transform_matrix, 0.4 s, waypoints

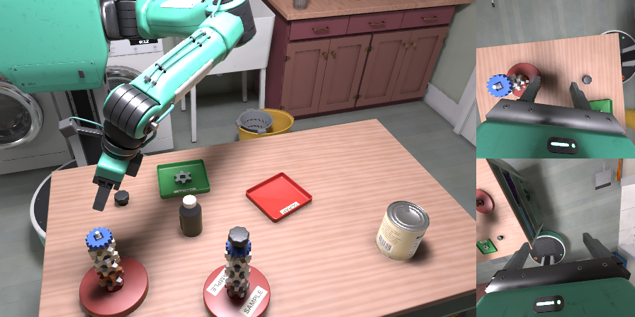R 636 -257 409, 0 0 -100, 0 -100 0, 110. L 666 178 175, -7 -39 -92, -98 19 0, 62. Base. Camera 1256 331 737, -75 14 -65, 17 98 2
right matrix: 1.000 0.000 0.003 0.636 0.000 -1.000 0.002 -0.257 0.003 -0.002 -1.000 0.409; gripper: 0.110
left matrix: -0.170 -0.983 -0.072 0.666 -0.901 0.185 -0.393 0.178 0.400 -0.002 -0.916 0.175; gripper: 0.062
base: 0.000 0.000 0.000

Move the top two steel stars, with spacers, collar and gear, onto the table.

right matrix: 1.000 0.000 0.002 0.636 0.000 -1.000 0.003 -0.257 0.002 -0.003 -1.000 0.409
left matrix: -0.084 -0.994 -0.063 0.759 -0.768 0.105 -0.632 0.177 0.635 -0.005 -0.772 0.230
